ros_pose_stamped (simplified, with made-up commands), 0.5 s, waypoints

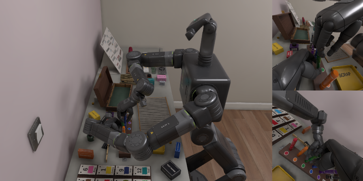R 379 45 146, 0 1 -100, 99 11 0, 3, tips 16 32 123, 17 56 123, 7 45 72, -10 40 64, -21 40 58. L 385 43 71, -74 -1 -67, -2 100 0, 1, tips 15 -36 123, 16 -59 125, 7 -45 63, -10 -43 56, -22 -42 51. Base. Camera 310 999 980, 1 -83 -56, -100 -2 2
right_pose: {position: {x: 0.3794, y: 0.0450, z: 0.1460}, orientation: {x: -0.666, y: -0.746, z: -0.003, w: 0.003}}
right_gripper: {position: 0.0032}
right_thumb: {thumb_x: 0.0161, thumb_y: 0.0323, thumb_z: 0.1234}
right_index: {index_x: 0.0166, index_y: 0.0563, index_z: 0.1233}
right_middle: {middle_x: 0.0069, middle_y: 0.0447, middle_z: 0.0716}
right_ring: {ring_x: -0.0096, ring_y: 0.0404, ring_z: 0.0643}
right_little: {little_x: -0.0214, little_y: 0.0398, little_z: 0.0582}
left_pose: {position: {x: 0.3848, y: 0.0432, z: 0.0712}, orientation: {x: 0.008, y: -0.914, z: 0.002, w: 0.406}}
left_gripper: {position: 0.0012}
left_thumb: {thumb_x: 0.0150, thumb_y: -0.0357, thumb_z: 0.1231}
left_index: {index_x: 0.0157, index_y: -0.0592, index_z: 0.1250}
left_middle: {middle_x: 0.0069, middle_y: -0.0447, middle_z: 0.0626}
left_ring: {ring_x: -0.0103, ring_y: -0.0431, ring_z: 0.0560}
left_little: {little_x: -0.0221, little_y: -0.0422, little_z: 0.0506}
base: {forward: 0.0000, left: 0.0000, turn_left: 0.000}

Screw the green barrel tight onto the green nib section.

right_pose: {position: {x: 0.3812, y: 0.0427, z: 0.1459}, orientation: {x: -0.668, y: -0.744, z: -0.002, w: 0.001}}
right_gripper: {position: 0.0000}
right_thumb: {thumb_x: 0.0031, thumb_y: 0.0375, thumb_z: 0.1235}
right_index: {index_x: 0.0281, index_y: 0.0567, index_z: 0.1249}
right_middle: {middle_x: 0.0069, middle_y: 0.0447, middle_z: 0.0708}
right_little: {little_x: -0.0212, little_y: 0.0398, little_z: 0.0583}
left_pose: {position: {x: 0.3846, y: 0.0436, z: 0.0710}, orientation: {x: 0.008, y: -0.914, z: 0.001, w: 0.407}}
left_gripper: {position: 0.0000}
left_thumb: {thumb_x: 0.0161, thumb_y: -0.0437, thumb_z: 0.1207}
left_index: {index_x: 0.0176, index_y: -0.0496, index_z: 0.1217}
left_middle: {middle_x: 0.0068, middle_y: -0.0442, middle_z: 0.0629}
left_ring: {ring_x: -0.0107, ring_y: -0.0425, ring_z: 0.0559}
left_little: {little_x: -0.0215, little_y: -0.0415, little_z: 0.0514}
